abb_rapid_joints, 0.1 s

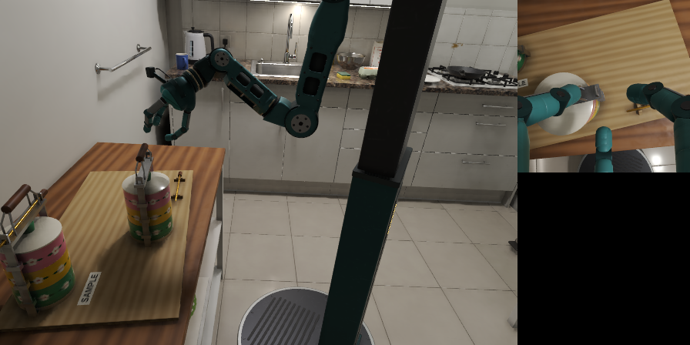R joints -20 1 126 39 -74 116, 452 214 295, 49 24 -84, -7 -94 -32, 53, tips 0 -35 152, 30 18 153, -30 17 153. Torso joints 824. Base. Camera -197 875 652, 40 -79 -48, -88 -47 5
MoveAbsJ [-19.8,0.5,126.2,38.8,-74.0,116.3], vmax, fine, tool0;
g_MoveTo 52.9;
Set_thumb [0.0,-35.0,152.4];
Set_index [30.4,17.6,152.9];
Set_middle [-29.6,17.1,153.0];
Set_torso [823.6];
Set_base [0.0,0.0,0.0];

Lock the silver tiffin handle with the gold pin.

MoveAbsJ [-13.4,-3.0,121.4,42.2,-65.4,112.0], vmax, fine, tool0;
g_MoveTo 52.5;
Set_thumb [0.0,-34.0,152.4];
Set_index [29.4,17.6,151.9];
Set_middle [-29.8,17.3,152.9];
